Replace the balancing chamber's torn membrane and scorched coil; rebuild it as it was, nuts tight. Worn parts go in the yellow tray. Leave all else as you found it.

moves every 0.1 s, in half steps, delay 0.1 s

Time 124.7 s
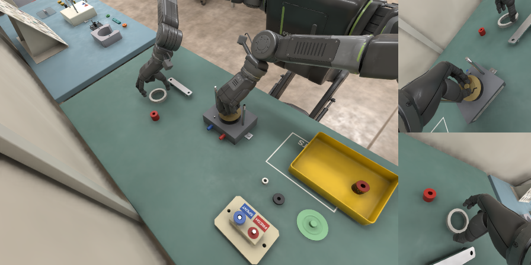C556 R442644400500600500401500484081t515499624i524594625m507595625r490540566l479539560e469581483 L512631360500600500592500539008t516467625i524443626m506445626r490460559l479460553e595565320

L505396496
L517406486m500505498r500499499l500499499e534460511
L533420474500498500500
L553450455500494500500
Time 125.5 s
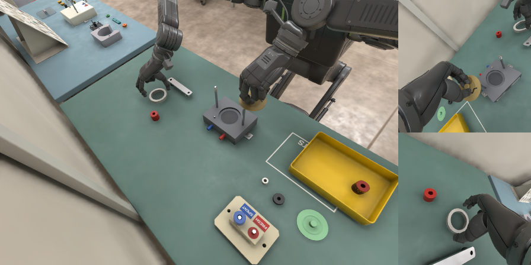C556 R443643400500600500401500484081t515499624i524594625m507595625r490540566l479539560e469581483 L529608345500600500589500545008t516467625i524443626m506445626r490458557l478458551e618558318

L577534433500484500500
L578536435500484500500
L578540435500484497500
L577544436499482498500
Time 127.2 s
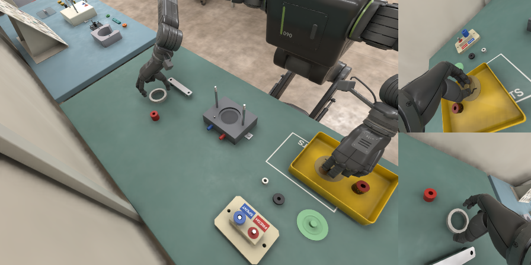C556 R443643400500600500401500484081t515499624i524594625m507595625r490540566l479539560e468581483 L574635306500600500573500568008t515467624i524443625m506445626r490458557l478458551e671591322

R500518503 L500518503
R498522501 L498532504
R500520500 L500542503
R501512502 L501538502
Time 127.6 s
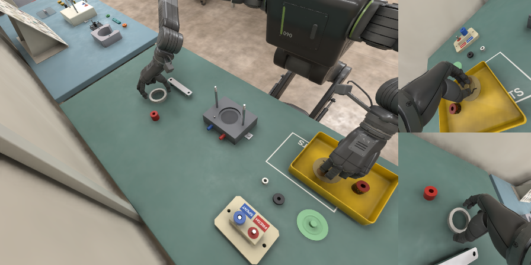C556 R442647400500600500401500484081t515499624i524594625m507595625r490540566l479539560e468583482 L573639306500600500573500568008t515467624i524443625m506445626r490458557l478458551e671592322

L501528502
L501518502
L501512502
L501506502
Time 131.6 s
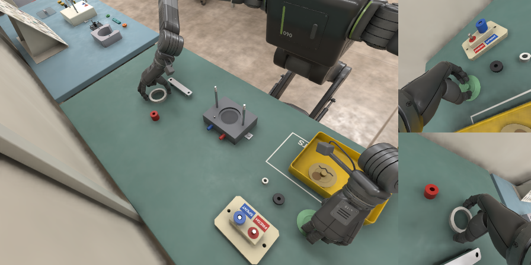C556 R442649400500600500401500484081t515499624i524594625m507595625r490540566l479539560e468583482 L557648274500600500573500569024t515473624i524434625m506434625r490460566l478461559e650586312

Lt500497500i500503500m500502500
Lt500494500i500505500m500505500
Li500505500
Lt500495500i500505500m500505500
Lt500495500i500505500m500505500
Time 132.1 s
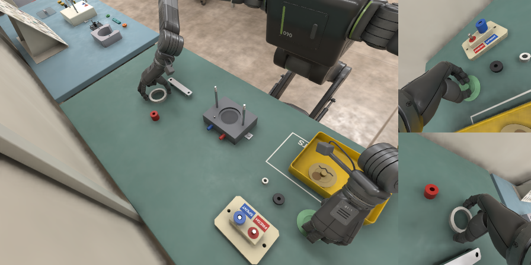C556 R442649400500600500401500484081t515499624i524594625m507595625r490540566l479539560e468583482 L557648274500600500573500569016t515469625i524438626m506438625r490460566l478461559e650586312

Lt500495500i500506500m500505500
Lt500500499i500506500m500502500
Lt501495498i499502499m500501499
Lt501490497i499503498m500503498r500499498l501500498
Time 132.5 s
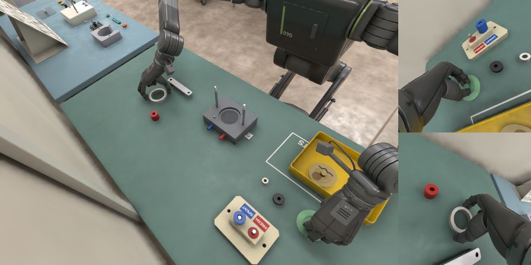C556 R442649400500600500401500484081t515499624i524594625m507595625r490540566l479539560e468583482 L557648274500600500573500569010t515467625i524443626m506441626r490460566l478461559e650586312

L501496502t502487497m500503498r500500497
L501486504t501491498l501500497
L498472510t501493498r500500497
L487458528500502500500i499505498r500500497l500500498
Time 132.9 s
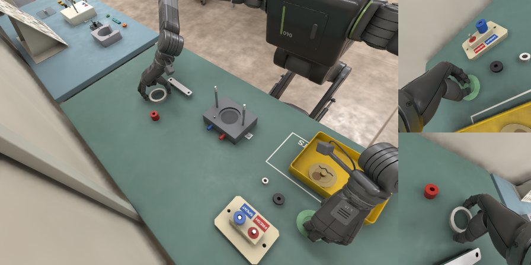C556 R442649400500600500401500484081t515499624i524594625m507595625r490540566l479539560e468583482 L557647274500600500573500569008t515464624i524442626m506441625r491460563l479461557e650586312

L475448551m500504498l500500498e489476499
L464440573499504498500t500492497r500500497l500500498e477468500
R500498503 L458440582499506498500l500499498e473468499
L455440590500510500500t501491497r499500497l500499498e468470498
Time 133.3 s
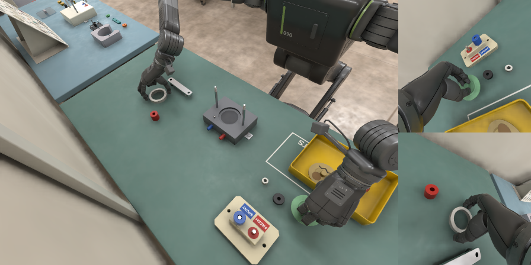C556 R442649400500600500401500484081t515499624i524594625m507595625r490540566l479539560e468583482 L552638283500600500574500568008t515465624i524442625m506441625r491460560l479460555e648582313

L453442592500512500500t501490497i498505498m500505498r499499498l500499498e463466499
L453444592500514500500t501489497l500499498e457460501
L454446593502514499500r500499499
L453448592503514500500r500499499l500499499
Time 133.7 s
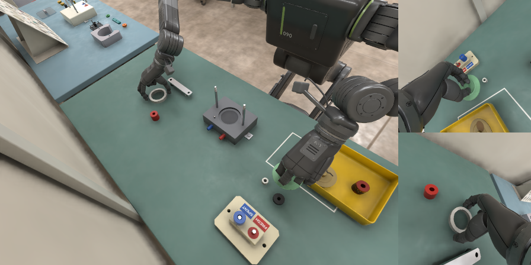C556 R442648400500600500401500484081t515499624i524594625m507595625r490540566l479539560e468583482 L541624305501600499580500560008t515465624i523442625m507441625r490459557l478459552e638572313

L453452594501516502500m499505498
L453454594500516500500
L452456597500516500500r500498499e437456515
L451460596500516500500e435456519
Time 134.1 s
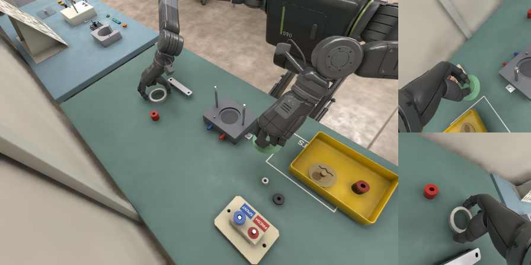C556 R442649400500600500401500484081t515499624i524594625m507595625r490540566l479539560e468583482 L531615325501600500586499551008t515464624i523442625m506441625r490458557l478458551e626564315

L451464599500514500500e429458524
L451474599500510500500e424462527
L451484599501508502500e421470530
L453506592501508502500e423480529
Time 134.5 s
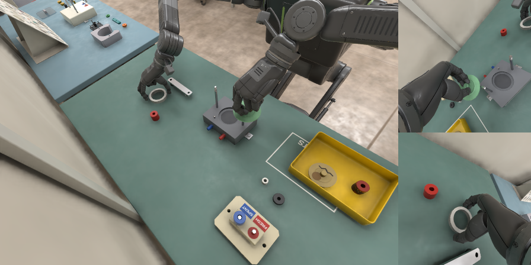C556 R442649400500600500401500484081t515499624i524594625m507595625r490540566l479539560e468584482 L520608346501600499590499543008t515464624i523442625m506441625r490457556l478458551e610556320

L462532577
L478564549
L490588523501502502500
L499592506
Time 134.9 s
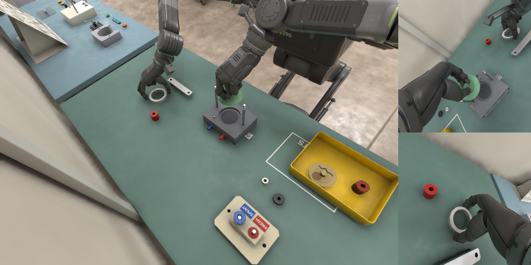C556 R442649400500600500401500484081t515499624i524594625m507595625r490540566l479539560e468584482 L512615359501600499591499540008t515464624i523442625m506441625r490457556l478458551e600556324

L503582500
L504560502500500500500
L504538502e489512499
L503518500e494506499
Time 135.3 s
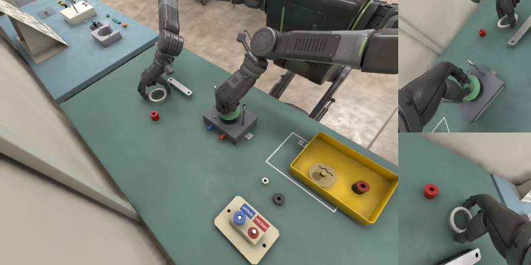C556 R442649400500600500401500484081t515499624i524594625m507595625r490540566l479539560e468584482 L512633360501600500592499540008t515464624i523442625m506441625r490457556l478458551e595564321

Le496504501
hold
Lt500490497
hold
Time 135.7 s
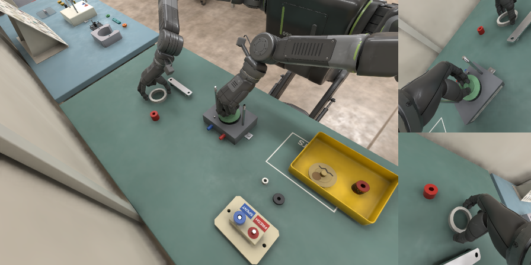C556 R442649400500600500401500484081t515499624i524594625m507595625r490540566l479539560e468584482 L512636360501600500592499540008t515464624i523442625m506441625r490457556l478458551e594564321

hold
L503496497
hold
hold
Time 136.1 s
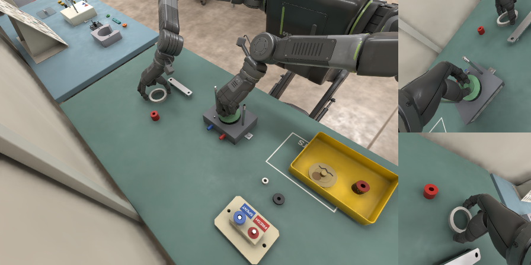C556 R442649400500600500401500484081t515499624i524594625m507595625r490540566l479539560e468584482 L512635360501600500592499540008t515464624i523442625m506441625r490457556l478458551e594564321

hold
L506502501
L506506501
L506510501
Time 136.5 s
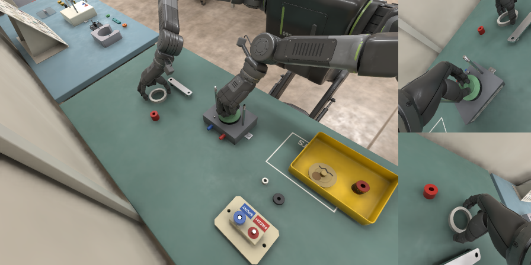C556 R442649400500600500401500484081t515499624i524594625m507595625r490540566l479539560e468584482 L512636360501600500592499540008t515464624i523442625m506441625r490457556l478458551e594565321

L504510502
L503510500
L503508500500500503500
L503508500
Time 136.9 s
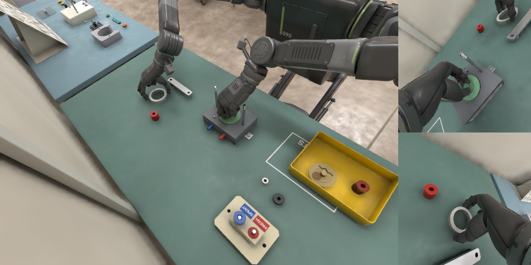C556 R442649400500600500401500484081t515499624i524594625m507595625r490540566l479539560e468584482 L513638360501600500592500540008t515464624i523442625m506441625r490457556l478458551e594566321

L503510500
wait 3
Rt500504500i500498500m500497500 Lt500493498i500504499m500504499
Rt500506500i500495500m500495500 Lt500497500i500501500m500501500
Rt500506500 Lt500501500i500499500m500499500
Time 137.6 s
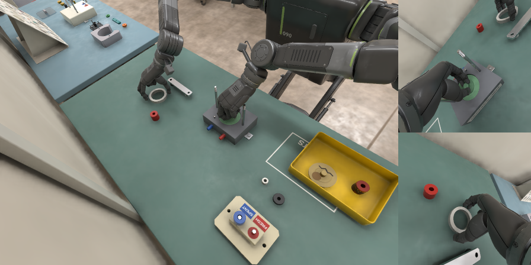C556 R442649400500600500401500484079t515500624i524594625m507594625r490540566l479539560e468584482 L513640360500600500592500540008t515464624i523442625m506441625r490457556l478458551e593567320

Rt500506500i500495500m500495500 L503498500t500501500i499498500m500499500
Rt500505500i500495500m500495500 L503484500t500502500i500498500m500498500
Rt500501500i499500500m500495500 L503464500t500502500i500498500m500497500
Rt500507500i499498500m500498499r500500499l500500499 L503432497t500506500i500495500m500494500r500501501l500501501
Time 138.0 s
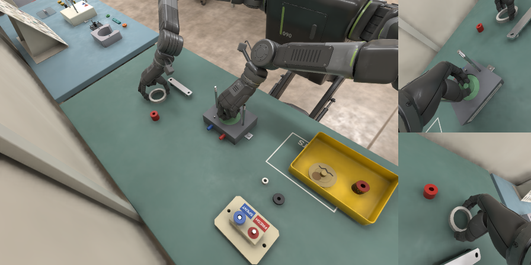C556 R442649400500600500401500484068t515505624i524588625m506588626r490540566l479539560e468584482 L513638360500600500592500540012t514467625i523440625m506439625r490457556l478458551e594565321

Rt501515500i499495500m500496499r500500497l500500498 L503408495t500511500i500489500m500489500r500501502l500500503
Rt501521499i500491500m500493499l501500497 L502392480500498500500t501515500i500485500m500485500r500502506l500501504e534452511
R503494500t501518499m500492499r500500497 L504398461499496498500t501512500i500488500r500501504l501503504e539460507
R504484499t501519499i500490500m500490499r500500497l501501497 L504418435499494498500r500501507l501502505e542480497
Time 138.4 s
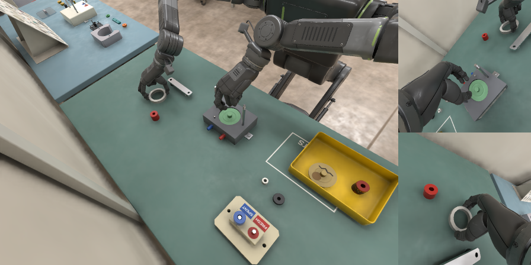C556 R442649400500600500401500484067t515507624i523589625m507589625r490540564l479539558e468583482 L513622358500600500592500540033t515477625i523429625m506428625r490458559l478459554e599558322

R507472497t501518499r500500497 L505442411499492498500r500501505e541500487
R524454486500496500500r500500497l500500498 L504468394497490500500r500501503e536510484
R546440474500492500500i499490500r500500497l500500498 L505488388496490498500r500500501l500500502
R562430465500484500500 L506508390495486497500r500500501
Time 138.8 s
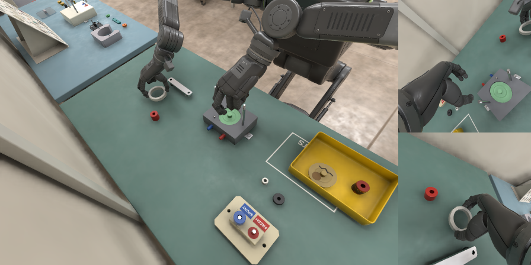C556 R444643399500600500401500483066t515507624i524588625m507588625r490540561l479540555e468581482 L513608341501600499589500545046t515484625i523423625m506422625r490460565l479461558e608557320

R571428461500478500500r500501497l500501498 L506518390493484498500
R579428457500470500500e508460475 L505526391493484498500
R582430455500466500500 L505532391496484498500
R582434455500462500500t501519499r500501499l500501499 L504536394496484498500
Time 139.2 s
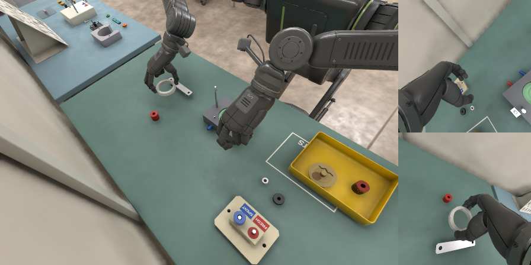C556 R461627390500600500406500465066t515507624i524588625m507588625r490541557l479540552e470572476 L514613314504600495583500556047t515484625i523423625m506422625r490460566l478461560e611564316

R583436454500460500500 L504540394493484498500e491522492
R583440454499460498500 L505544398493486498500
R585444452499462498500r499501499l500501499 L505544401496488498500
R586450451500462500500 L503548405496490498500
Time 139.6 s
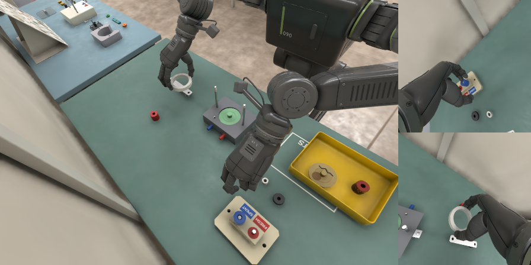C556 R478614379500600500420500440066t515507624i524588625m507588625r490541557l478541551e472565469 L515622291507599492576500564047t515484625i523423625m506422625r490460566l478461560e609569314

R590456449500462500500 L501544412497492500500
R592470449500462500500e517476445 L503532436497496500500
R595486449499464498500e519480441 L503520462
R588514453499470498500 L502508483
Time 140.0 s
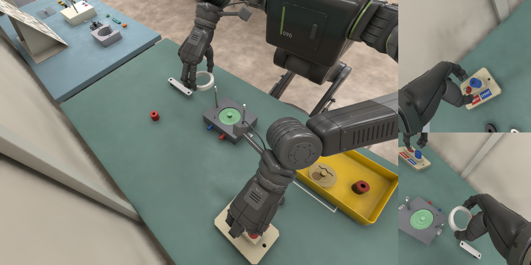C556 R495607369500600500438500422066t515507624i524588625m507588625r490542556l478542551e475561460 L515630275508599492573500568047t515484625i523423625m506422625r490460566l478461560e607575313

R575546460499476498500
R550578473500484500500
R527594486500490500500
R512592496499494498500 L498496504500498500500
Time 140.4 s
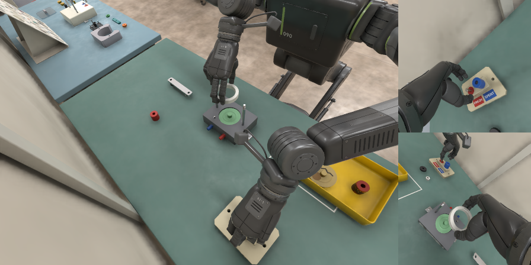C556 R511619360500600501454500411066t515507624i524588625m507588625r490542556l478542551e476565446 L515632272508599491573500568047t515484625i523423625m506422625r490460566l478461560e606576313

R504580502
R501556504
R501536504 L503496503
R500518503
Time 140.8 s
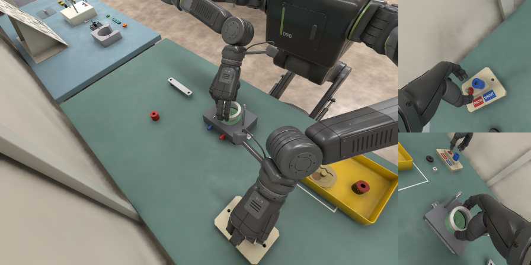C556 R512633360500600500455500411066t515507624i524588625m507588625r490542556l478542551e475572444 L515632273508599491573500569047t515484625i523423625m506422625r490460566l478461560e606576313

hold
hold
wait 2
L500498503
R500496503 L498498504
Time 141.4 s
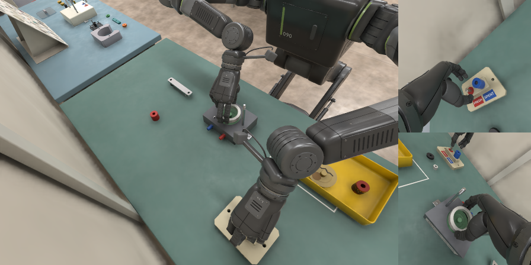C556 R512636360500600500455500411066t515507624i524588625m507588625r490542556l478542551e474573444 L515632273508599491573500569047t515484625i523423625m506422625r490460566l478461560e606576313

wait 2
L501496504
hold
L501500502
R503502503 L501512502
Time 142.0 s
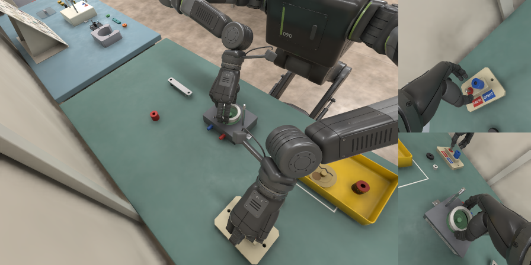C556 R512636360500600500455500411066t515507624i524588625m507588625r490542556l478542551e474573444 L515632273508599491573500569047t515484625i523423625m506422625r490460566l478461560e606576313

R504506505 L500528503
R503510503 L500542503
R500510503 L501548504
R500510503 L501540502
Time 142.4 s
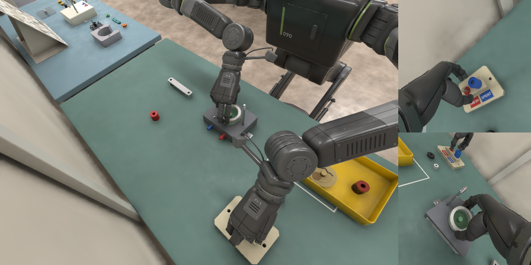C556 R512637360500600500455500411066t515507624i524588625m507588625r490542556l478542551e474574444 L515638273508599491573500569047t515484625i523423625m506422625r490460566l478461560e605578312

R500508503 L501526502
L501510502
R501500502
L500498503
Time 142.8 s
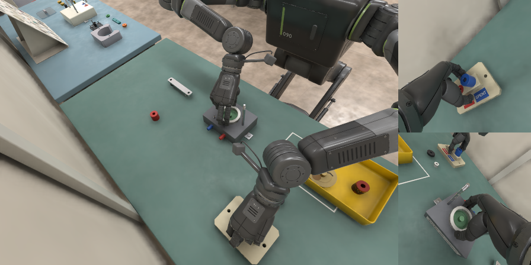C556 R512639360500600500455500411066t515507624i524588625m507588625r490542556l478542551e474575443 L515644273508599491573500569047t515484625i523423625m506422625r490460566l478461560e605581312

hold
Rt501514499i499493500m499493500r500501500 Lt500497500i500503500m501503500
Rt500505500i500498500m500498500 Lt500495500i500505500m501505500
Rt500499500i500501500m500501500r500499500 Lt500495500
Rt500499500i500501500m500502500r500499500 Lt500495500i500505500m500505500
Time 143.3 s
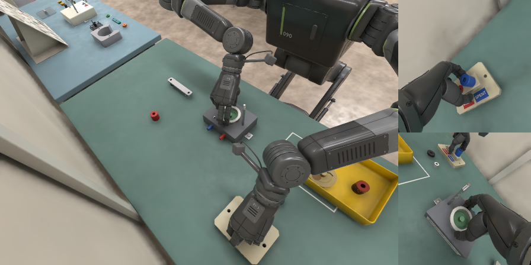C556 R512639360500600500455500411068t515506624i524589625m506588625r490543556l478542551e474575443 L515644273508599491573500569040t515481625i523426625m507425625r490460566l478461560e605581312

R500496503t500499500i500502500m500502500 Lt500495500i500505500m500505500
R500484503t500498500i500503500m500503500e504486502 Li501500500m500505500
R500466503t500497500i500504500m500504500 Lt500491498i500505499m499504499r500500499l500500499
R500436503t500496500i500502500m500502500r500500502l500499501 Lt501480495i499510498m499508497r500500497l501500497
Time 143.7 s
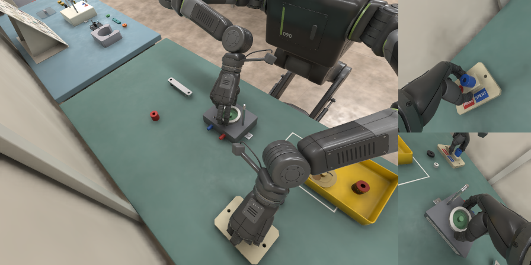C556 R512636360500600500455500411074t515503624i524592625m506592625r490542556l478542551e474572444 L515644273508599491573500569035t515478625i524428626m507429626r490460566l478461560e605581312

R495412504500502500500t500498500l500498504 Lt502471490i498514496m499512495
R479400506r500499506l501497504 Lr500500497l501499497
R459404510500504500500r500499504l501499505 L503494503t503471491i498516496m500514495r500500497l501500497
R430426515500508500500 L501484504t503472491r500500497l500500498
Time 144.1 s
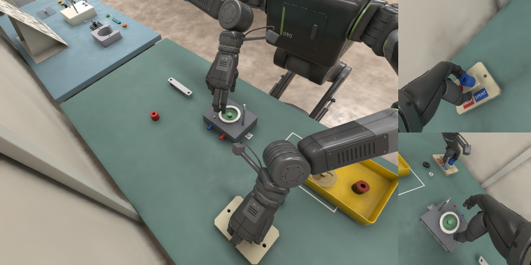C556 R509619361500600500454500411077t515501624i524593625m506593625r490541560l478539554e476566448 L515644273508599491573500568032t515476624i524429625m506429625r490460563l479460556e605581312

R411458517500510500500r500500502l500500503 L499470508r500500497l500500498
R399490522500514500500r500500502 L497454531
R395512523500516500500r500500502l500500502e484520544 L498442558r500499497l500499498e506458508
R396530524500518500500r500500502 L498436584
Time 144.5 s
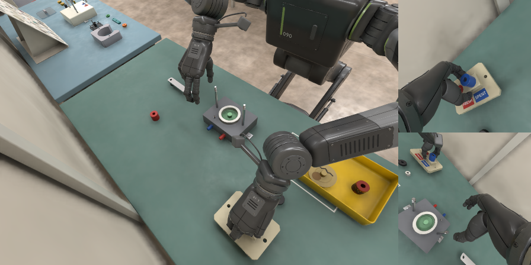C556 R490613364501600500447500416077t515501624i524593625m506593625r490541563l478539558e473566458 L515639277508599491573500569032t515476624i524429625m507429625r491460559l479460554e606579312

R399538522498518501500r500500502l501500501 L500434595
R403548519500518503500r500500502 L497436602r499499498l500499498
R404552518500518503500 L496438601
R407556518500516500500 L497442602
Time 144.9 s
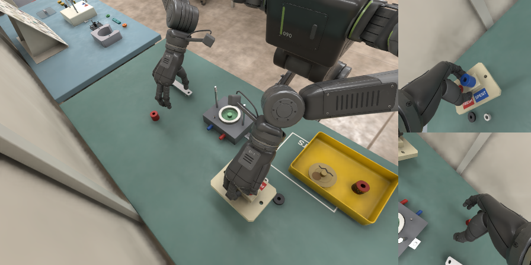C556 R468622368500600500436500423077t515501624i524593625m506593625r490540565l479539559e470572465 L514626297508599491573501569032t515476624i524429625m507429625r490459557l478459552e608569315

R410558519500514500500 L499442604r500498499
R417558518498512501500 L499444604
R423554516498510501500e494528505 L497444608
R446540513e497516500 L497450605e472458533
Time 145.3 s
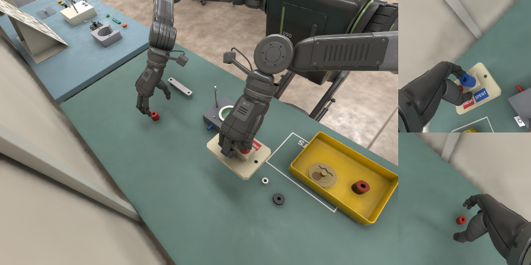C556 R449634372501600500429500430077t515501624i524593625m506593625r490541566l479539559e468580468 L513615319508599491573501569032t515476624i524429625m507429625r490457556l478459551e606560319

R467526506 L498452607e470456537
R487510503500502503500 L498454607e469460538
L500462608e463462543
L498472607e461466544
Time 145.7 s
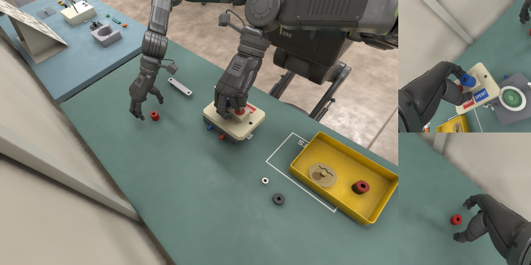C556 R442640373500600500427500431077t515501624i524593625m506593625r490541566l479539559e467582469 L512605342508599491573500569032t515476624i524429625m507429625r490457556l478459551e600551327

R503496500500500500500 L499486598e461474541
L501506568e469490528
L502518537e478500515
L503514510
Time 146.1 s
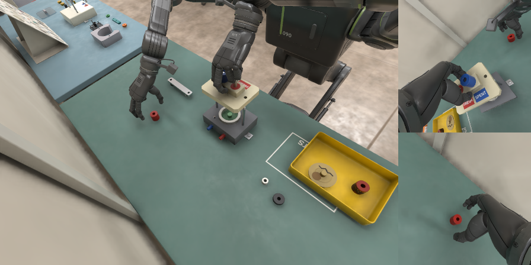C556 R442640373500600500427500432077t515501624i524593625m506593625r490541566l479539559e467582469 L512605359508599491573500569032t515477624i524429625m507429625r490457556l478459551e592545335

hold
hold
hold
hold
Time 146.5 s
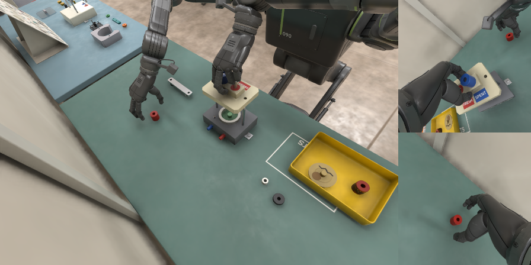C556 R442640373500600500427500431077t515501624i524593625m506593625r490541566l479539559e467582469 L512606360508599491573500569032t515476624i524429625m507429625r490457556l478459551e591546336

hold
R504498499
R506498498 L503496497
hold
L504496499
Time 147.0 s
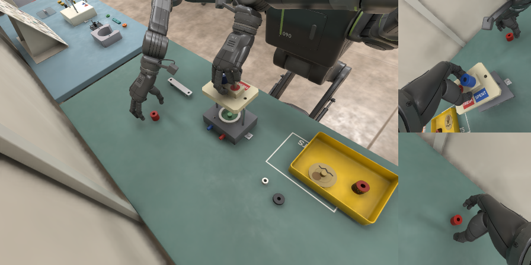C556 R442640373500600500427500431077t515501624i524593625m506593625r490541566l479539559e467582469 L512606360508599491573500569032t515476624i524429625m507429625r490457556l478459551e591546335

R503496500
hold
Rt500506500i500494500m500494500 L503498500
Rt500512500i500489500m500488500 L503502500
Rt500512500i500488500m500488500 L503506500
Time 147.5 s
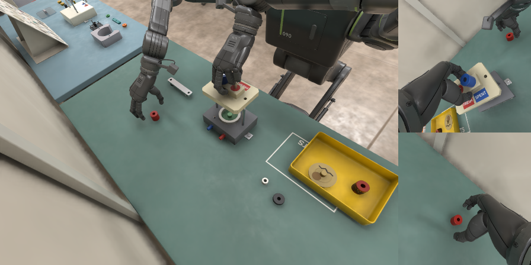C556 R442640373500600500427500431070t515504624i524590625m506589625r490541566l479539559e467582469 L512607360508599491573500569032t515476624i524429625m507429625r490457556l478459551e591546335

Rt500511500i500488500m500488500 L503506500501500502500
Rt500505500i500493500m500494500 L504506499
Rt500506500i500497500 L504506499501500504500
Rt500499500i500498500m500499500 L503506500
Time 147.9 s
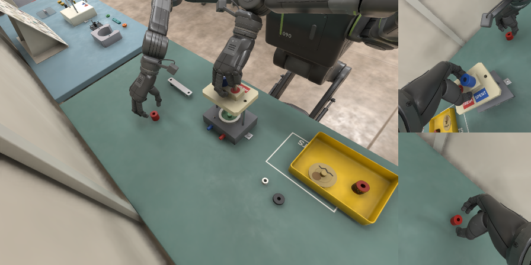C556 R442640373500600500427500432045t515516624i524576625m506576625r490541566l479539559e467582469 L512609360507599492573500569032t515476624i524429625m507429625r490457556l478459551e591547335

Rt500503500i500496500m500497500 L503506500
Rt500504500i500497500m500498500 L503504500
Rt501516497i499493499m500493498r500500498l500500498
R504502499t500502500i500499500m500499500r500500501l500500501
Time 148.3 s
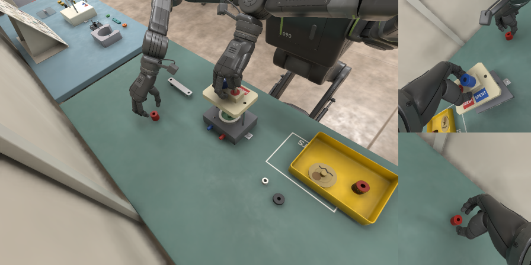C556 R442640373500600500427500431038t515520624i524573625m506574625r490541566l479539559e467582469 L512611360506599492573501569032t515477624i524429625m507429625r490457556l478459551e591548334

R505508496t500507499i500496500m500496500r500500499l500500499 L504496499
R506516495t499494501i501503500m500502501r500500501l500500501
R505524496i500502500 L503496500
R503526500
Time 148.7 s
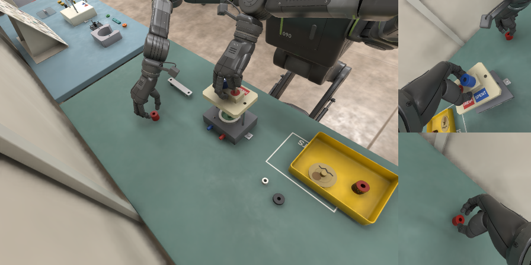C556 R443642372500600500427500432032t515524624i524571625m506571625r490540565l478539559e467583468 L512611360506599492573501569032t515477624i524429625m507429625r490457556l478459551e591548334

R501520502
R503510500
hold
hold
